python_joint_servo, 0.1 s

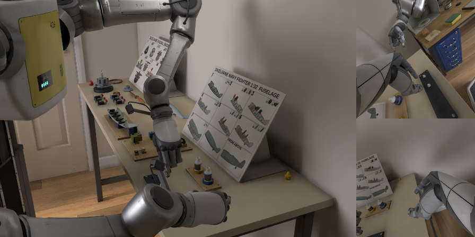R joints 26 68 -65 110 -4 -1 129, 551 -185 102, -4 82 -57, 100 5 0, 30, tips 13 19 134, 16 83 136, 7 47 80, -11 43 71. L joints 90 41 -130 127 -5 -35 100, 427 5 77, 1 0 -100, -44 90 0, 10, tips 15 -32 135, 16 -69 136, 7 -47 80, -11 -43 71. Torso joints 788. Base. Camera 561 -901 597, -10 92 -37, 100 10 -2
right.servo_j([0.456, 1.188, -1.127, 1.913, -0.077, -0.013, 2.243])
right.gripper.move(0.030)
right.move_thumb(0.013, 0.019, 0.134)
right.move_index(0.016, 0.083, 0.136)
right.move_middle(0.007, 0.047, 0.080)
right.move_ring(-0.011, 0.043, 0.071)
left.servo_j([1.565, 0.711, -2.266, 2.224, -0.089, -0.609, 1.750])
left.gripper.move(0.010)
left.move_thumb(0.015, -0.032, 0.135)
left.move_index(0.016, -0.069, 0.136)
left.move_middle(0.007, -0.047, 0.080)
left.move_ring(-0.011, -0.043, 0.071)
torso.move(0.788)
base.move(0.000, 0.000, 0.000)

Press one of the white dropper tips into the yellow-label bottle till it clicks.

right.servo_j([0.457, 1.187, -1.128, 1.913, -0.076, -0.014, 2.243])
right.move_thumb(0.013, 0.018, 0.134)
right.move_ring(-0.011, 0.044, 0.071)
left.servo_j([1.540, 0.701, -2.269, 2.207, -0.120, -0.577, 1.716])
left.move_thumb(0.016, -0.032, 0.135)
left.move_ring(-0.011, -0.043, 0.070)
